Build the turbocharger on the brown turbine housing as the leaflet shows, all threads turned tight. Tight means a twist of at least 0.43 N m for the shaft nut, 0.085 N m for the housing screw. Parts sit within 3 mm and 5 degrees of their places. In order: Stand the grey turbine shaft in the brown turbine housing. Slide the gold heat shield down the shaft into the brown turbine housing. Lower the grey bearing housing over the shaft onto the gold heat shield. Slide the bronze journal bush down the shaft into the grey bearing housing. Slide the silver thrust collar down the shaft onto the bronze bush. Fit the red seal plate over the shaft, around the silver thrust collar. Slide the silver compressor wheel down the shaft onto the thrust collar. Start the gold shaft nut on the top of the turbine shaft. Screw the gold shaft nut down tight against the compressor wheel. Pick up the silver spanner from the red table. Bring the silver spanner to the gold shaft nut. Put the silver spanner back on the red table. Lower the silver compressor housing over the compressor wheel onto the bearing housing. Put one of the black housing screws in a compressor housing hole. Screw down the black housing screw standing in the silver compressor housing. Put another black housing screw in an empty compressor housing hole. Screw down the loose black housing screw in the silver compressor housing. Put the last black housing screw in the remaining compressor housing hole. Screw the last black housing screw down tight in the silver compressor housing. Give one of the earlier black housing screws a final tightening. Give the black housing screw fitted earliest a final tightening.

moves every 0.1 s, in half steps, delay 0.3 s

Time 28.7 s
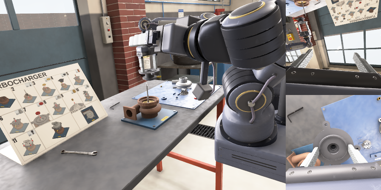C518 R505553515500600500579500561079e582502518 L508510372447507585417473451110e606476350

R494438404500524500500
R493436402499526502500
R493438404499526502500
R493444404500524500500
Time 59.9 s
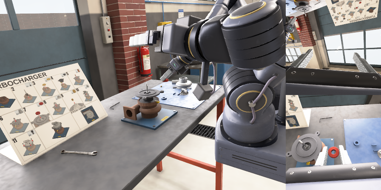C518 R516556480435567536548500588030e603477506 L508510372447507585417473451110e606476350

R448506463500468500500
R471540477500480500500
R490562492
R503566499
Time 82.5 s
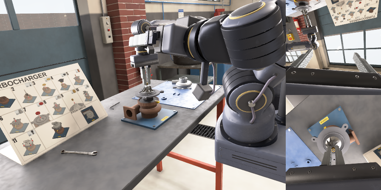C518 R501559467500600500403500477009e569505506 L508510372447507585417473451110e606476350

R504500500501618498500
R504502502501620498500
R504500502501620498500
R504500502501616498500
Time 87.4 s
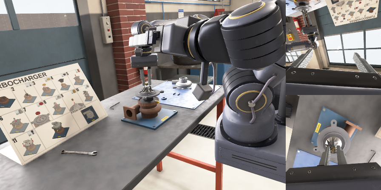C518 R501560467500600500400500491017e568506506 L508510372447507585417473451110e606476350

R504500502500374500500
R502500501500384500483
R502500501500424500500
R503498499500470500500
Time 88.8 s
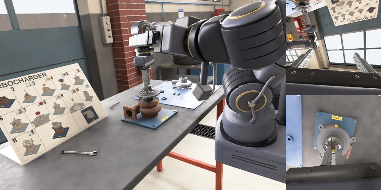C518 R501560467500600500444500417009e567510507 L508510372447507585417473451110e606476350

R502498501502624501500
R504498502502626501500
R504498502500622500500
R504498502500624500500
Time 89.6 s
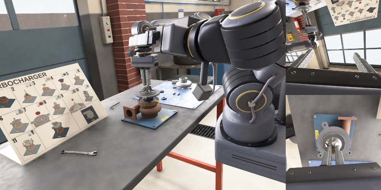C518 R501560467500600499427500569009e570502504 L508510372447507585417473451110e606476350

R504498500501624498500
R504498500501626498500
R504498500501622498500
R504498500500624500500
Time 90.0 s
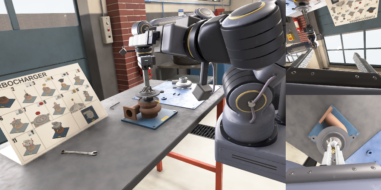C518 R501560467500600499508501600009e571497501 L508510372447507585417473451110e606476350

R504496500500622500500
R504496500501626498500
R503496499501624498500
R504496502501624498500
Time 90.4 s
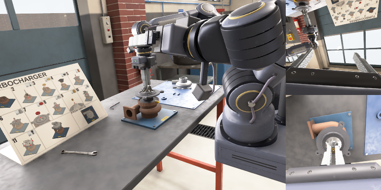C518 R501560467500600499581501559009e573493498 L508510372447507585417473451110e606476350

R504496502501626498500
R504496502501626498500
R504498500503616499510
R504498500502576501508
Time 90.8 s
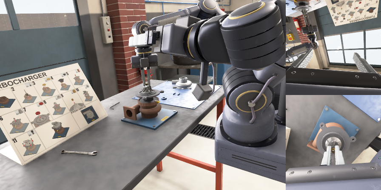C518 R501560467500600499597500476009e574489493 L508510372447507585417473451110e606476350

R504498502500534500500
hold
R502498501
hold
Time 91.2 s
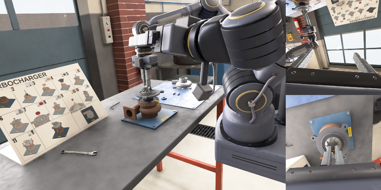C518 R501560467499600500569500428017e575487490 L508510372447507585417473451110e606476350

hold
hold
R502498501500450500500
R502498501500402500500
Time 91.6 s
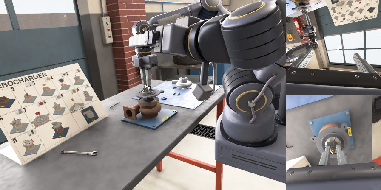C518 R501560467500600500569500428017e574487490 L508510372447507585417473451110e606476350

R504500502500378500500
R504500502500376500500
R502500501500374500500
R502498501499376502500
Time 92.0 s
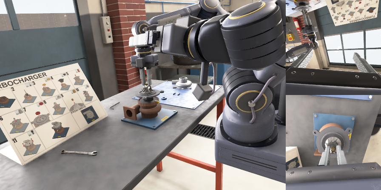C518 R501560467500600500596500473017e574489493 L508510372447507585417473451110e606476350

R502498501499376502500
R504498500500378500500
R502500501502378501500
R502498501499374502500
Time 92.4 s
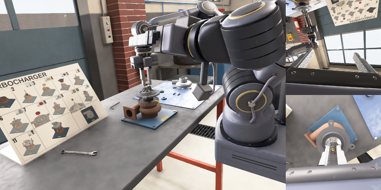C518 R501560467500600500582500557017e573493497 L508510372447507585417473451110e606476350

R504500502500374500500
R503498499500378500500
R503498499500376500500
R502498501500374500500
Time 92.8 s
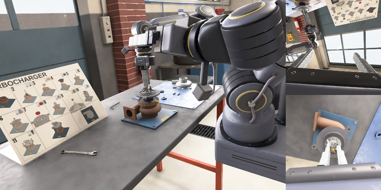C518 R501560467500600500510500600017e571497501 L508510372447507585417473451110e606476350

R502500501499374502500
R502500501500376500500
R503500499500374500500
R504498500500376500500
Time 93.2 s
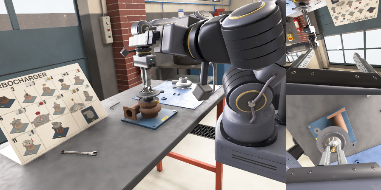C518 R501560467500600500430500572017e570502504 L508510372447507585417473451110e606476350

R504498502500376500500
R502498501500376500500
R502498501500376500500
R503500499500374500500
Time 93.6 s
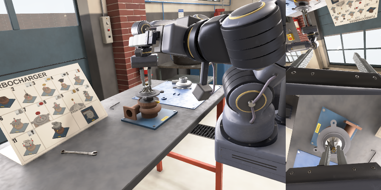C518 R501560467500600500400500492017e569506506 L508510372447507585417473451110e606476350

R504498502500376500500
R503498499500382500483
R502498501500422500500
R503500499500470500500
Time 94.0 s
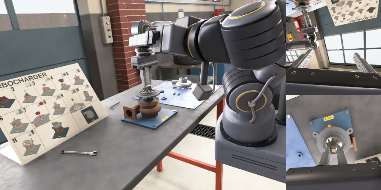C518 R501560467500600500441500419017e567510507 L508510372447507585417473451110e606476350

hold
hold
hold
hold
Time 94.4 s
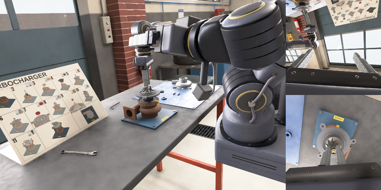C518 R501560467500600500472500404009e567511508 L508510372447507585417473451110e606476350

hold
R502498501500548500500
R502498501500596500500e503492497
R504498502500624500500
R504498502500624500500
R504498502502624501500
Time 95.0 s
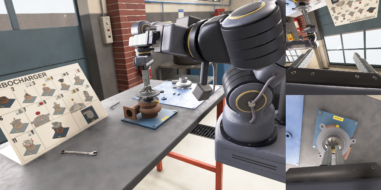C518 R501560467500600500453500412009e567510507 L508510372447507585417473451110e606476350

R502498501503624499500
R502498501501626498500
R504498502500622500500
R504498502500626500500
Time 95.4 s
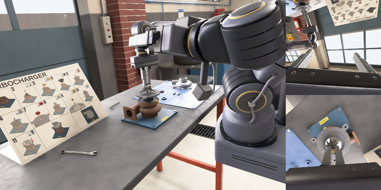C518 R501560467500600500402500480009e569506506 L508510372447507585417473451110e606476350

R504498500500624500500
R504498502501624498500
R504498502501624498500
R504498502501622498500
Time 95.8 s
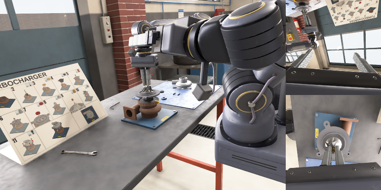C518 R501560467500600499421500562009e570502504 L508510372447507585417473451110e606476350

R504498500502624501500
R504498500502626501500
R504498500501624498500
R502498501501622498500
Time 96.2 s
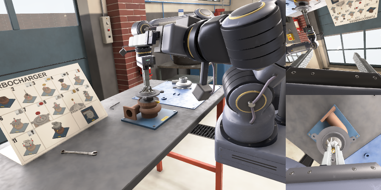C518 R501560467500600499497501600009e571497501 L508510372447507585417473451110e606476350

R502498501501622498500
R504498502501624498500
R504498502502626501500
R504498502503624499500
